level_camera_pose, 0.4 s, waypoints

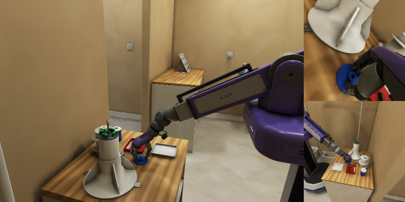R -42 564 821, 0 100 -1, -98 0 -21, 34, tips 15 23 122, 21 72 123, 4 72 123, -12 72 120, -27 74 108. Camera 584, 1 30 95, 100 -2 0
R489641455500600499402500479034t500500500i500500500m500500500r500500500l500500500

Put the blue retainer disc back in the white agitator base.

R489641455500600500402500479020t500505500i500491500m500492500r500490500l500492500
